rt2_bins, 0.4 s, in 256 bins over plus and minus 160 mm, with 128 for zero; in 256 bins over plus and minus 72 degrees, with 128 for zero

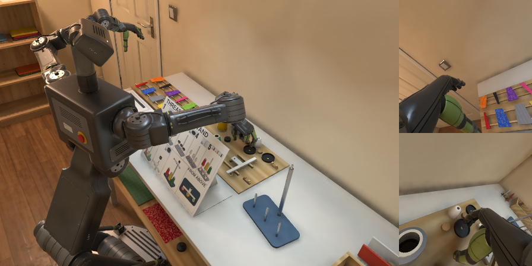R 556 -316 52, 1 0 -100, 22 -98 0, 66, tips 15 6 125, 24 87 125, 6 87 125, -10 40 66, -21 39 60. L 543 372 330, 26 0 -96, -96 1 -26, 96, tips 15 12 123, 21 -106 124, 4 -106 125, -13 -107 122, -28 -104 102. Base. Camera -506 -887 1008, 62 49 -61, 63 -78 2

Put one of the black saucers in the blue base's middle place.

0 130 107 128 128 128 93 81 128 128 128 128 128 128 128 128 128 128 128 128 128 128 128 128 128 128 128 128 128 0 128 128 128 128 128 128 128 128 128 128 128 128 128 128 128 128 128 128
